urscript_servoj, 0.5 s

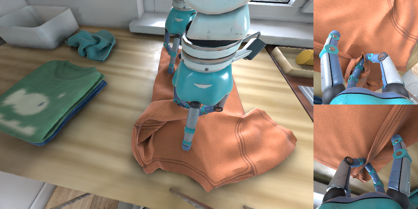R joints 66 22 -67 76 67 -86 -8, 484 -64 24, 0 0 -100, 31 95 0, 0, tips 0 -8 121, 76 0 121, 0 5 118, -83 0 119. L joints 82 9 -91 102 -108 68 1, 271 -80 31, -3 -15 -99, -35 -93 15, 0, tips 0 8 120, 75 0 122, 0 -4 118, -75 0 122. Torso joints 401. Base. Head 0 56. Camera 148 0 240, 56 0 -83, 0 -100 0
servoj([1.1598, 0.3772, -1.1680, 1.3226, 1.1725, -1.5082, -0.1344]) # right
rq_move(255) # right
set_thumb([0.000, -0.008, 0.121]) # right
set_index([0.076, 0.000, 0.121]) # right
set_middle([0.000, 0.005, 0.118]) # right
set_ring([-0.083, 0.000, 0.119]) # right
servoj([1.4260, 0.1638, -1.5878, 1.7753, -1.8811, 1.1819, 0.0135]) # left
rq_move(255) # left
set_thumb([0.000, 0.008, 0.120]) # left
set_index([0.075, 0.000, 0.122]) # left
set_middle([0.000, -0.004, 0.118]) # left
set_ring([-0.075, 0.000, 0.122]) # left
set_torso([0.401])
set_base([0.000, 0.000, 0.0000])
set_head([0.0016, 0.9789])

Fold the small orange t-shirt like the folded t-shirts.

servoj([1.1448, 0.4097, -1.1657, 1.3597, 1.1712, -1.5092, -0.1336]) # right
rq_move(210) # right
set_thumb([0.000, -0.019, 0.123]) # right
set_index([0.094, 0.000, 0.110]) # right
set_middle([0.000, 0.019, 0.123]) # right
set_ring([-0.094, 0.000, 0.111]) # right
servoj([1.4279, 0.1476, -1.5856, 1.7653, -1.8807, 1.1849, 0.0195]) # left
rq_move(211) # left
set_thumb([0.000, 0.019, 0.123]) # left
set_index([0.095, 0.000, 0.110]) # left
set_middle([0.000, -0.019, 0.124]) # left
set_ring([-0.095, 0.000, 0.110]) # left
